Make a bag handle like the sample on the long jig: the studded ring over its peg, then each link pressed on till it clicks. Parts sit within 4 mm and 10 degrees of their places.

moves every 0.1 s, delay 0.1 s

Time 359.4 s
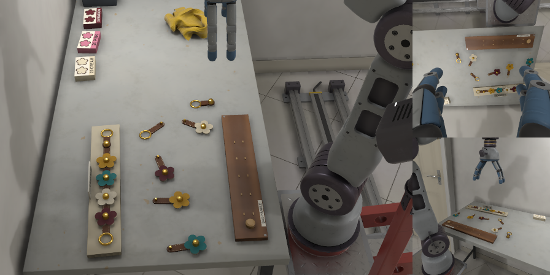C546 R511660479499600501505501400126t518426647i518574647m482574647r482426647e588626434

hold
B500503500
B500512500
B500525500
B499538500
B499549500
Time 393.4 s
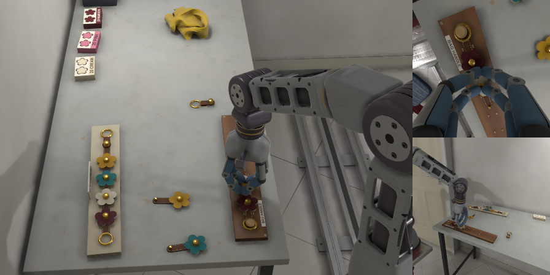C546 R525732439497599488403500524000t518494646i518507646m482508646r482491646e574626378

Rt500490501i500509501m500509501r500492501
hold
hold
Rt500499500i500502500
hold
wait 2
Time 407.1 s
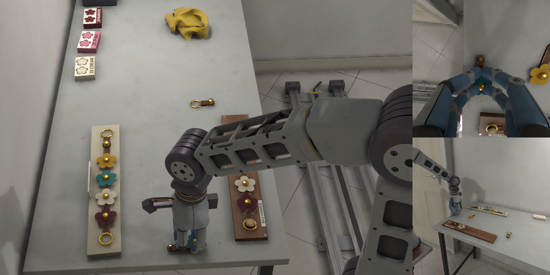C546 R494734405494600499483500599000t518494646i518507646m482510647r482489647e573625372

R519484539500533500500
R524491550500542500500
R528497555500547499500
R530500556500548499500
R531500556501549499500
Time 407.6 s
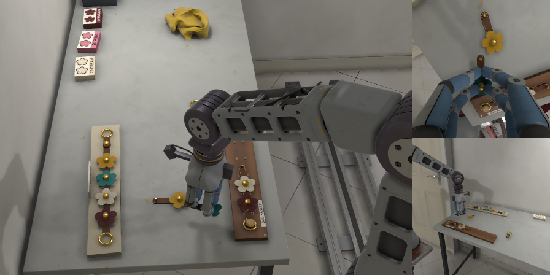C546 R504727425494600502541501591000t518494646i518507646m482510647r482489647e575625372

R531501555501549499500t500502499
R532501555501548499500
R530504549501544499500i500497499
R526507540501537499500
R518509527501526499500
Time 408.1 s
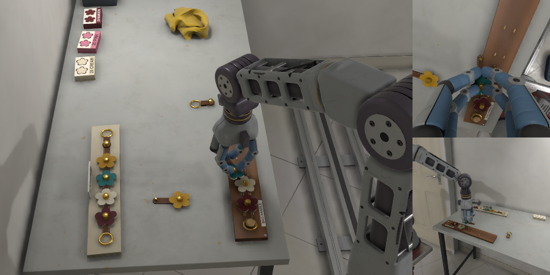C546 R520727453498600505596501529000t518494646i518507646m482510647r482489647e571626381

R509507514501514499500
R502505505t500503499
hold
R500501500500500500500
hold
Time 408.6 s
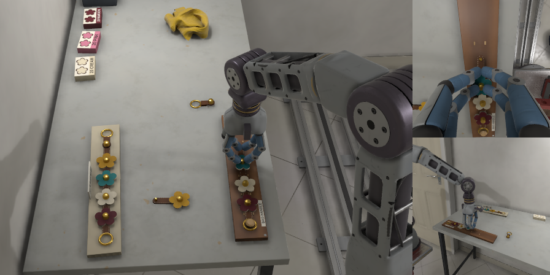C546 R524730461500600506600500505000t518494646i518507646m482510647r482489647e570627386

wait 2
R500502500
R500504499500499500500
R500506499t500502499
R500508499
R500510500
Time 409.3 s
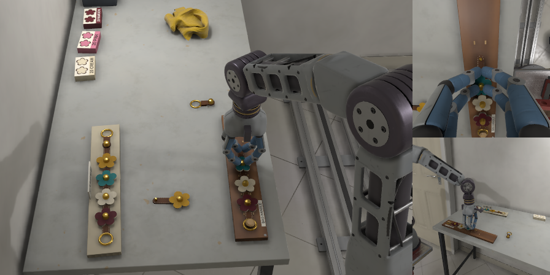C546 R525731461500600506600500506000t518494646i518507646m482510647r482489647e569627386

R500512500
R500516500
R500522500m500494498r500506498
R500522500
R500519500
